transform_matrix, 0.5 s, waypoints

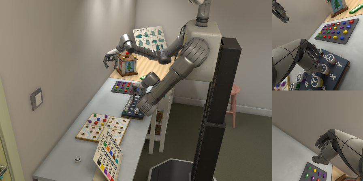R 637 -280 253, 0 0 -100, 100 0 0, 39, tips 14 23 134, 25 78 135, 7 78 136, -11 44 71. L 408 -199 76, 7 -5 -100, -86 50 -8, 38, tips 14 -25 133, 26 -78 135, 7 -79 135, -11 -44 71. Base. Camera 159 1407 990, 14 -87 -47, -98 -19 4
right matrix: 0.000 1.000 0.004 0.637 1.000 0.000 0.000 -0.280 0.000 0.004 -1.000 0.253; gripper: 0.039; thumb: 0.014 0.023 0.134; index: 0.025 0.078 0.135; middle: 0.007 0.078 0.136; ring: -0.011 0.044 0.071
left matrix: -0.507 -0.859 0.070 0.408 -0.862 0.504 -0.047 -0.199 0.005 -0.085 -0.996 0.076; gripper: 0.038; thumb: 0.014 -0.025 0.133; index: 0.026 -0.078 0.135; middle: 0.007 -0.079 0.135; ring: -0.011 -0.044 0.071
base: 0.000 0.000 0.000

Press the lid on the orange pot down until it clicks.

right matrix: 0.001 1.000 0.003 0.639 1.000 -0.001 -0.001 -0.280 -0.001 0.003 -1.000 0.251; thumb: 0.014 0.022 0.135; middle: 0.007 0.079 0.136
left matrix: -0.505 -0.860 0.073 0.408 -0.863 0.503 -0.046 -0.199 0.003 -0.087 -0.996 0.062; gripper: 0.041; thumb: 0.014 -0.022 0.135; middle: 0.008 -0.079 0.135
